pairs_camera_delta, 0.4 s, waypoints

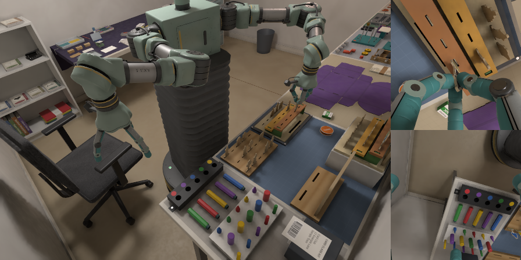R -207 45 670, 9 72 69, 84 -42 34, 142, tips 0 -82 147, 71 41 147, -71 41 147. L 474 -135 1036, 5 70 71, -71 -48 52, 0, tips 0 9 146, 5 -4 145, -6 -4 145. Base. Camera 781, -9 -72 -68

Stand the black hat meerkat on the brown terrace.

R: position x=+0 y=+0 z=+0 rotation rx=+0.0 ry=+0.0 rz=+0.0 index index_x=+0 index_y=+0 index_z=+0 | L: position x=-1 y=+4 z=+4 rotation rx=-0.1 ry=-0.7 rz=+0.8 grip=+2 thumb thumb_x=+0 thumb_y=-14 thumb_z=-8 index index_x=-16 index_y=+11 index_z=-12 middle middle_x=+15 middle_y=+9 middle_z=-11 | base forward=+0 left=+0 turn_left=+0.0
